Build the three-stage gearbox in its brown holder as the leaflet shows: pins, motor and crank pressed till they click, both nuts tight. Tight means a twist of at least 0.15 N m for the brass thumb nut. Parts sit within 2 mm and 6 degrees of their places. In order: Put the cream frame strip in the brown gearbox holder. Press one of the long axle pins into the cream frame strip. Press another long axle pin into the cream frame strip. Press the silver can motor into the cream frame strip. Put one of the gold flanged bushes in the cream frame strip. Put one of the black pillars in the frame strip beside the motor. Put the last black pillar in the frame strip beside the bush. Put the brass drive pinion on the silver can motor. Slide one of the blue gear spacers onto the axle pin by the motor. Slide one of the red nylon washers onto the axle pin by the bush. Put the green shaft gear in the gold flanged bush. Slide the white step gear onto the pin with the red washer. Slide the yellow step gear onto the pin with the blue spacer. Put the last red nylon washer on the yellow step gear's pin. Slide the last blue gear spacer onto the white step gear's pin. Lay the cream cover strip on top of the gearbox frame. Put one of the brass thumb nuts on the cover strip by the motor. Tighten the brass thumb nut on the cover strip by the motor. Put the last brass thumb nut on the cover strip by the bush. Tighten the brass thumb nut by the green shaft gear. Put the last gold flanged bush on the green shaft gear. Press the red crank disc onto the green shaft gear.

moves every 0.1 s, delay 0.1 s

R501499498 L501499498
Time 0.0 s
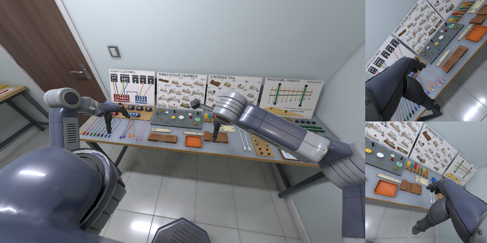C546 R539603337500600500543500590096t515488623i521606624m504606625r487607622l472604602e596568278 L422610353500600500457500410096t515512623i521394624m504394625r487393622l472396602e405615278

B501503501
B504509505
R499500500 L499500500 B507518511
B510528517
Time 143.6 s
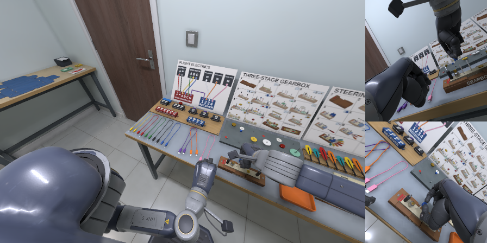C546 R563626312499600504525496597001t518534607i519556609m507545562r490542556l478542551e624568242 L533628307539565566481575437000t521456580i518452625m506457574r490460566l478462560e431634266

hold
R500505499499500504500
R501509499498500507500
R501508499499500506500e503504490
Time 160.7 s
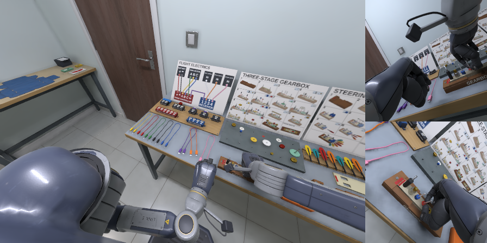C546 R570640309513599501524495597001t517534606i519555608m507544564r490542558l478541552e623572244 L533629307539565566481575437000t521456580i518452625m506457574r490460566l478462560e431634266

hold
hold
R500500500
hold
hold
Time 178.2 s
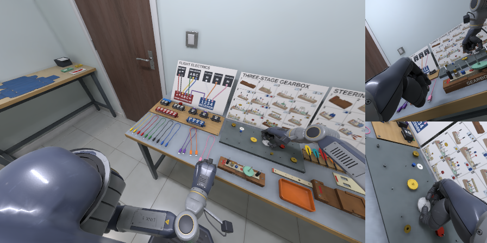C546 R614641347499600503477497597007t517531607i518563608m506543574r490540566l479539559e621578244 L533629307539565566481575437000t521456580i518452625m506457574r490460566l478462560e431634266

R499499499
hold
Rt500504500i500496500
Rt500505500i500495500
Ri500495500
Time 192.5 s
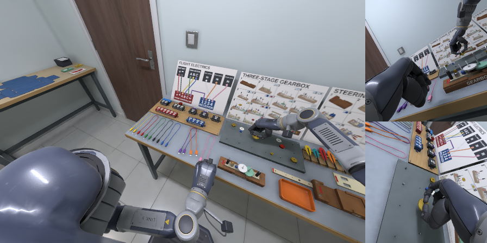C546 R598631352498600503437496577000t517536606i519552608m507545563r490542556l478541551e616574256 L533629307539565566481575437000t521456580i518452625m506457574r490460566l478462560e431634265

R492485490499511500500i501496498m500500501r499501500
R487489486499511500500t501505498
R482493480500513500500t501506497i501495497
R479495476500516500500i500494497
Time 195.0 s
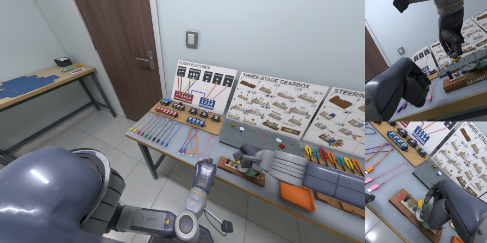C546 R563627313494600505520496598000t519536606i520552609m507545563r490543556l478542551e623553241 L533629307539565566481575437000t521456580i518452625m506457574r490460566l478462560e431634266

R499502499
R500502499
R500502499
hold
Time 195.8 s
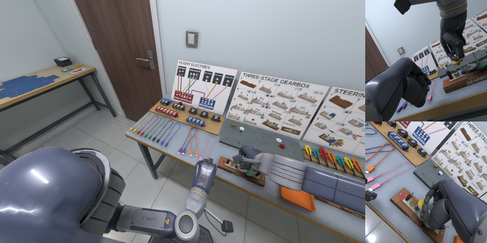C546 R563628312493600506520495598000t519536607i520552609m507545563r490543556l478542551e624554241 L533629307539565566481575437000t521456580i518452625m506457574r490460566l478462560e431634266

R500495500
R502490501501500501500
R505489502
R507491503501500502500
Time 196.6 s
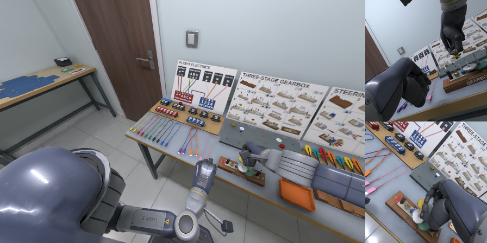C546 R566624314490599508520494598000t519536606i520552609m507545563r490543556l478542551e624552236 L533629307539565566481575437000t521456580i518452625m506457574r490460566l478462560e431634266

hold
hold
R499501499
hold
hold
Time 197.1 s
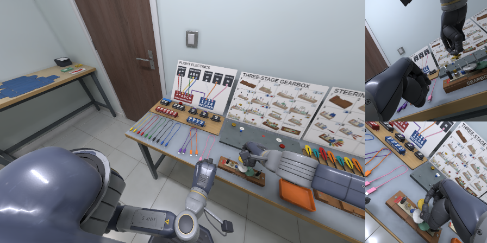C546 R566625314490599508520494598000t519536606i520552609m507545563r490543556l478542551e625553236 L533629307539565566481575437000t521456580i518452625m506457574r490460566l478462560e431634266

hold
R496502497500500499500
R493504495
R492505495501500499500
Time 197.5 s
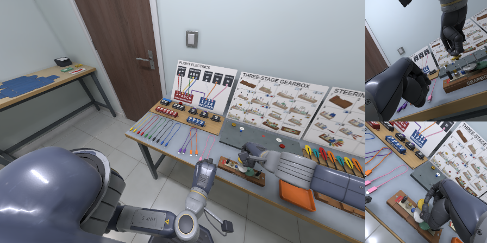C546 R564626313491599508520494598000t519536606i520552609m507545563r490543556l478542551e624554237 L533629307539565566481575437000t521456580i518452625m506457574r490460566l478462560e431634266

R493505495501500499500e499503506
R496504496e499500504
R499503498e500501501
R499502499e500503500
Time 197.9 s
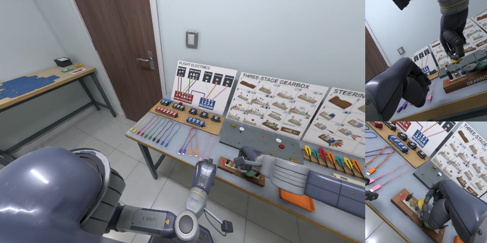C546 R563628312492599509520493598000t519536606i520552609m507545563r490543556l478542551e624555239 L533629307539565566481575437000t521456580i518452625m506457574r490460566l478462560e431634266

R499502500
hold
R500501499
R500502499
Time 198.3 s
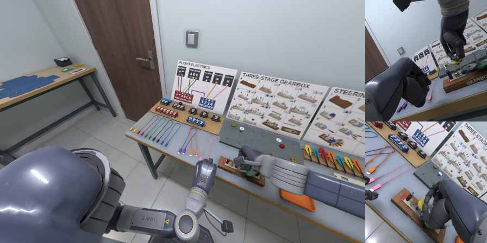C546 R563628312492599509520493598000t519536606i520552608m507545563r490543556l478542551e624556239 L533629307539565566481575437000t521456580i518452625m506457574r490460566l478462560e431634266

hold
hold
R500496500499500500500
R502492501498500501500
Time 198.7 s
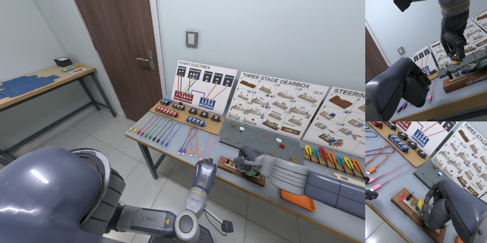C546 R563628312492599508520493598000t519536606i520552608m507545563r490543556l478542551e624555239 L533629307539565566481575437000t521456580i518452625m506457574r490460566l478462560e431634266

R505491504497500501500
R508492505497500502500
R506495503498500502500
R502498501
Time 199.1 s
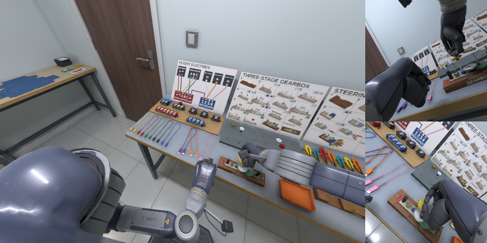C546 R566625313489599504520498598000t519536606i520552608m507545563r490543556l478542551e624551237 L533629307539565566481575437000t521456580i518452625m506457574r490460566l478462560e431634266

hold
hold
R495503497501500499500
R491505495
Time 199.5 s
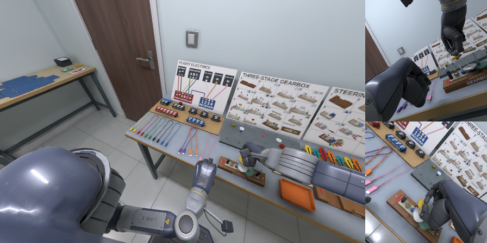C546 R566625313489599505520498598000t519536606i520552608m507545563r490543556l478542551e624551237 L533629307539565566481575437000t521456580i518452625m506457574r490460566l478462560e431634266

R492506495501500499500
R495505496501500499500e500503504
R498504498
R499502499
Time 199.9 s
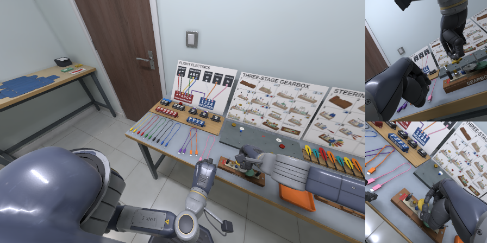C546 R563628312491599506520496598000t519536606i520552608m507545563r490543556l478542551e624554239 L533629307539565566481575437000t521456580i518452625m506457574r490460566l478462560e431634266

R499502499
R499502499
hold
hold
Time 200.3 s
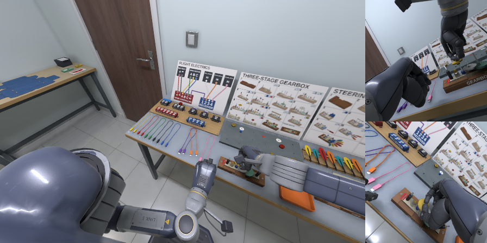C546 R563629312491599506520496598000t519536606i520552608m507545563r490543556l478542551e624555240 L533629307539565566481575437000t521456580i518452625m506457574r490460566l478462560e431634266

R501496500
R502492501500500501500
R506491503
R508493504500500502500
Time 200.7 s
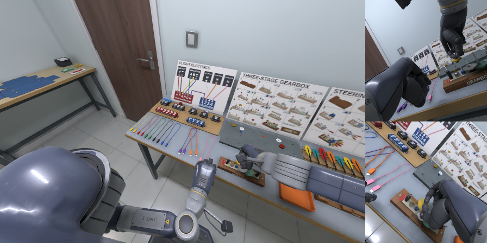C546 R564627313490599506520496598000t519536606i520552608m507545563r490543556l478542551e624553238 L533629307539565566481575437000t521456580i518452625m506457574r490460566l478462560e431634266

R506495503
R502498501
R499499500501500500500
hold
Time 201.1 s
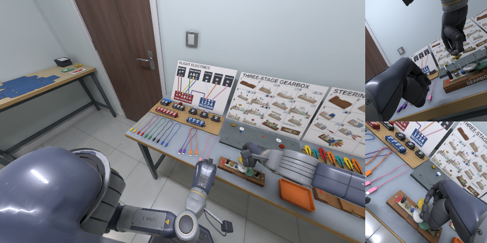C546 R566625314488599506520496598000t519536606i520552608m507545563r490543556l478542551e625552236 L533629307539565566481575437000t521456580i518452625m506457574r490460566l478462560e431634266

R499500499
hold
R496503497500500499500
R492505495501500499500e499504505
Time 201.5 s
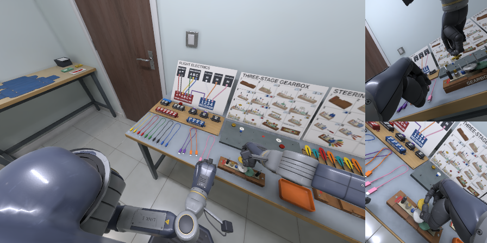C546 R565626313489599507520496598000t519536606i520552608m507545563r490543556l478542551e625553236 L533629307539565566481575437000t521456580i518452625m506457574r490460566l478462560e431634266

R492505495501500499500
R494504497501500499500
R497504498t500510495
R499503499
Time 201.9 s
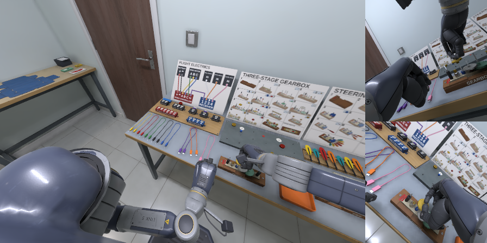C546 R563628312490599508520494598000t519536606i520552608m507545563r490543556l478542551e624555238 L533629307539565566481575437000t521456580i518452625m506457574r490460566l478462560e431634266

R500502499
R499502499
hold
hold
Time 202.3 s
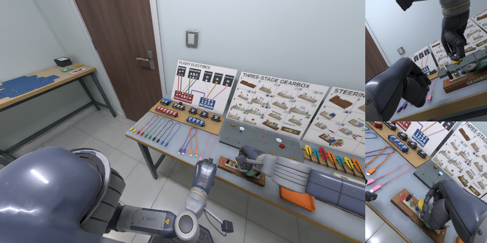C546 R563628312490599508520494598000t518536606i520552608m507545563r490543556l478542551e625555238 L533629307539565566481575437000t521456580i518452625m506457574r490460566l478462560e431634266

R500497500
R501492500499500500500
R505491503499500500500
R507492504499500501500
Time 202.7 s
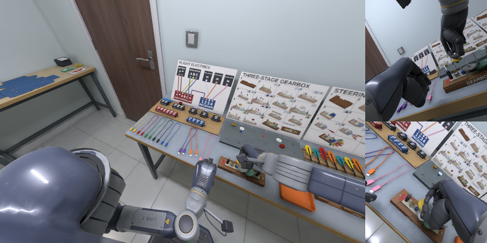C546 R564626313490599507520495598000t518536606i520552608m507545563r490543556l478542551e624553237 L533629307539565566481575437000t521456580i518452625m506457574r490460566l478462560e431634266

R505495503
R502498501
hold
hold
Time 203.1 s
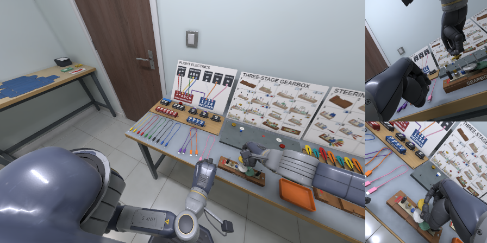C546 R566625314489599506520496598000t518537606i520552608m507545563r490543556l478542551e624551236 L533629307539565566481575437000t521456580i518452625m506457574r490460566l478462560e431634266

R495503497500500499500
R491505494501500498500e499504508
R492505495
R495504497501500499500
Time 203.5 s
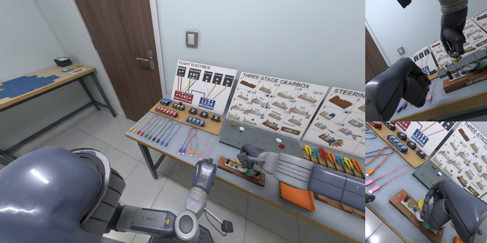C546 R564627312490599507520495598000t518536607i520552609m507545563r490543556l478542551e624553238 L533629307539565566481575437000t521456580i518452625m506457574r490460566l478462560e431635266

R497504498
R499503499
R500503499
R499502499
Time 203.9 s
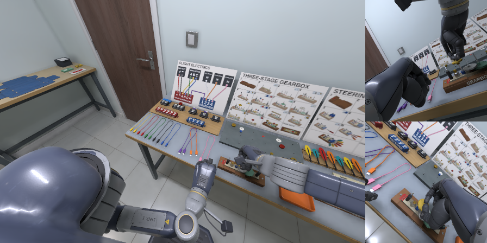C546 R563629312491599508520494598000t518536606i520552609m507545563r490543556l478542551e624555239 L533629307539565566481575437000t521456580i518452625m506457574r490460566l478462560e431634266

hold
hold
hold
R501497500
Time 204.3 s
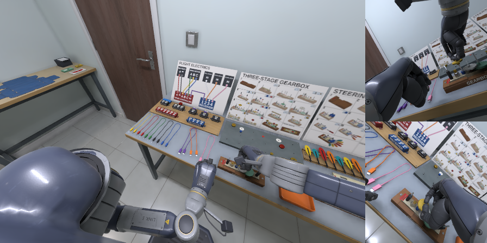C546 R563629312491599508520494598000t518536606i520552608m507545563r490543556l478542551e624556239 L533629307539565566481575437000t521456580i518452625m506457574r490460566l478462560e431634266

R502492501
R506490503500500501500
R508492505500500502500
R506495504
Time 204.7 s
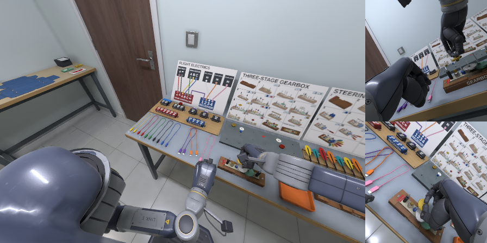C546 R565626313489599507520495598000t518536607i520552609m507545563r490543556l478542551e625553236 L533629307539565566481575437000t521456580i518452625m506457574r490460566l478462560e431634266

hold
hold
hold
R495503497
R491506495e498503507
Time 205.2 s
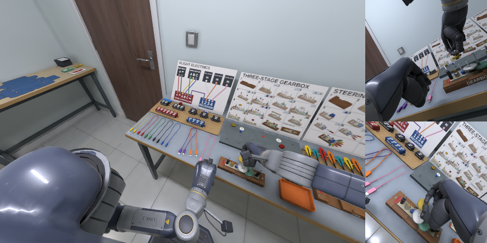C546 R566626314489599508520495598000t518536607i520552609m507545563r490543556l478542551e625553236 L533629307539565566481575437000t521456580i518452625m506457574r490460566l478462560e431634266

R492506496e498503507
R495505497e498504505
R497504498e499506503
R499503499
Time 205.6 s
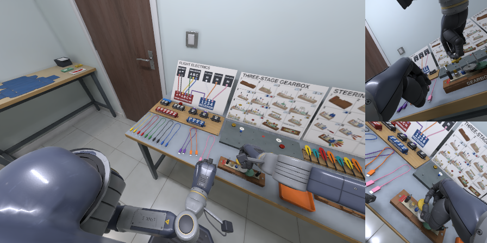C546 R563628312489599508520495598000t518536607i520552609m507545563r490543556l478542551e624554238 L533629307539565566481575437000t521456580i518452625m506457574r490460566l478462560e431634266

R500502500
R500502499t502509495
hold
hold
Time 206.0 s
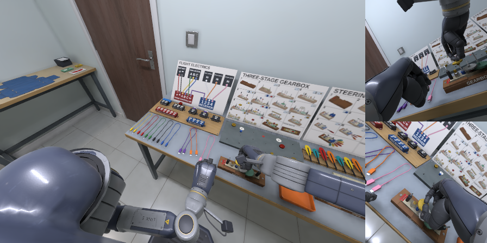C546 R563629312489599507520495598000t518536607i520552609m507545563r490543556l478542551e624555238 L533629307539565566481575437000t521456580i518452625m506457574r490460566l478462560e431634266

hold
R499503499
R499507499
R499509499
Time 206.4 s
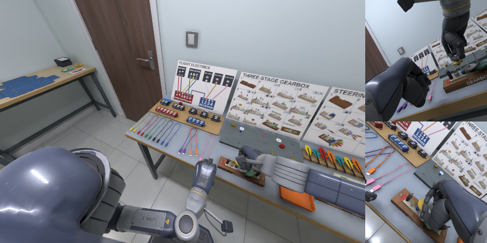C546 R563630312489599508520495598000t518536607i520552609m507545563r490543556l478542551e625557238 L533629307539565566481575437000t521456580i518452625m506457574r490460566l478462560e431634266

R500508499
R500506499
R500503500
R499502500
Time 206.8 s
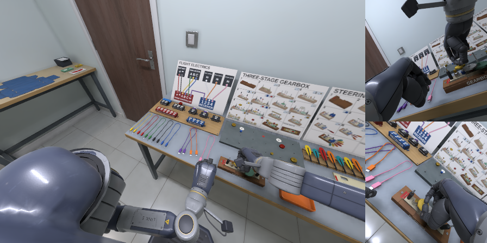C546 R563633312489599508520495598000t518536607i520552609m507545563r490543556l478542551e625559238 L533629307539565566481575437000t521456580i518452625m506457574r490460566l478462560e431634266

R499501499
R499501499
hold
hold
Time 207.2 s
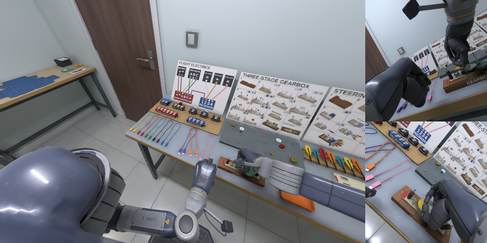C546 R563634312489599508520495598000t518536607i520552609m507545563r490543556l478542551e625560239 L533629307539565566481575437000t521456580i518452625m506457574r490460566l478462560e431634266

hold
R499500499
R500501499
R500502499
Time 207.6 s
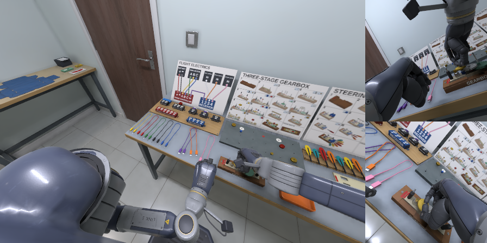C546 R563634312489599508520495598000t518536607i520552609m507545563r490543556l478542551e625560239 L533629307539565566481575437000t521456580i518452625m506457574r490460566l478462560e431634266

hold
R499501500
hold
hold
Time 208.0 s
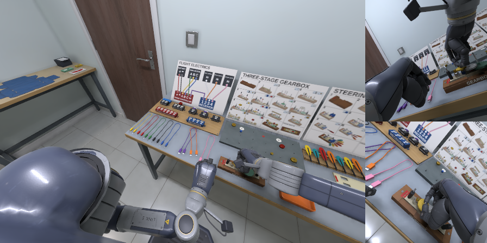C546 R563635312489599508520495598000t518536607i520552609m507545563r490543556l478542551e625561239 L533629307539565566481575437000t521456580i518452625m506457574r490460566l478462560e431634266

hold
hold
Rt501504498i501496498
Rt500499500i500501500
